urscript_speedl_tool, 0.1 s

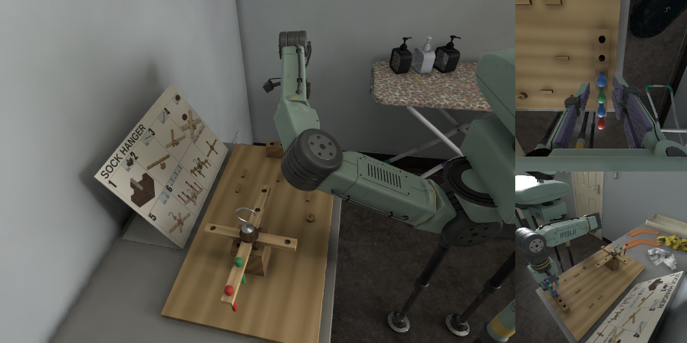R 59 601 816, 0 100 0, 24 0 97, 36. Base. Camera 757, -6 70 72, 100 9 0

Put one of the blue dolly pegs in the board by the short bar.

speedl(in_tool([-0.001, 0.001, 0.081, 0.00, 0.00, 0.00]), a=5)
rq_move(189)
set_base([0.000, 0.000, 0.00])
